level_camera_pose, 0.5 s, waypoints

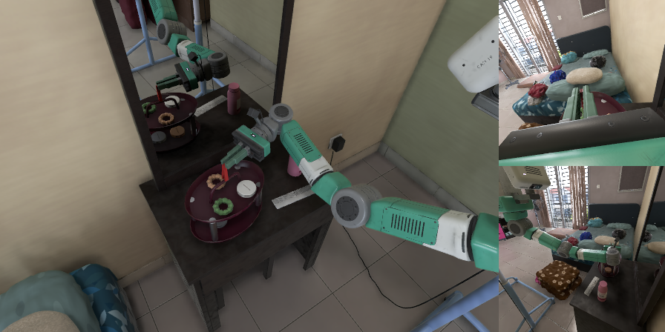R -53 654 581, -70 12 -71, -71 1 71, 7. Base. Camera 908, 1 75 66, 100 -1 0
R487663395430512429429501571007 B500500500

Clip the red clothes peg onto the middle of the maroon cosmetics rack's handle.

R487666395430512429429501571005
